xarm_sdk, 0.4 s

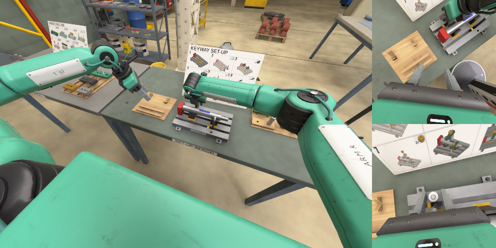R 680 172 63, 48 0 -88, 0 -100 0, 38. L 509 375 191, 30 -30 -90, -71 -71 0, 55. Base. Camera 126 31 565, 59 23 -78, 36 -93 0
right.set_servo_cartesian([679.8, 172.4, 63.3, 179.9, -28.4, 0.2])
right.set_gripper_position(290)
left.set_servo_cartesian([508.7, 374.8, 190.8, -179.8, -25.3, -44.9])
left.set_gripper_position(423)
base.move(0.0, 0.0, 0.0)

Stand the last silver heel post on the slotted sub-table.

right.set_servo_cartesian([680.2, 170.9, 89.7, 179.9, -28.5, 0.2])
left.set_servo_cartesian([508.6, 374.8, 190.9, -179.8, -25.3, -44.9])
